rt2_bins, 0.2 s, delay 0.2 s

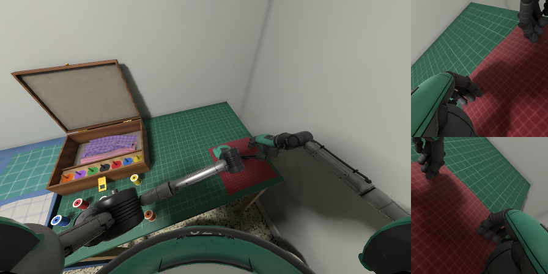R 465 -252 30, -2 2 -100, 83 55 -1, 67, tips 15 6 124, 21 87 125, 4 88 126, -13 89 122, -27 86 110. L 412 -90 29, -1 -1 -100, -99 -11 1, 66, tips 15 -7 125, 21 -88 126, 4 -88 125, -12 -89 122, -28 -90 109. Base. Head 0 48. Camera 95 0 594, 64 0 -77, 0 -100 0

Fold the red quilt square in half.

0 128 128 127 128 128 128 77 128 128 128 128 128 128 128 128 128 128 128 128 128 128 128 128 128 127 128 128 128 78 128 128 128 128 128 128 128 128 128 128 128 128 128 128 128 128 128 128 128 128
